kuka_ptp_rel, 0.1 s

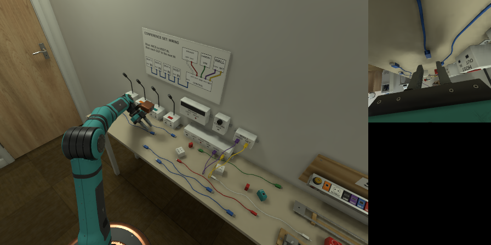R joints -49 20 93 -41 91 124, 632 433 56, 29 -67 -68, 92 40 0, 33. Base. Camera 180 -367 880, 53 54 -65, 74 -67 5

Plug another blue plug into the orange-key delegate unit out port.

PTP_REL {A1 0.31, A2 0.13, A3 0.49, A4 -0.35, A5 -0.34, A6 0.77}
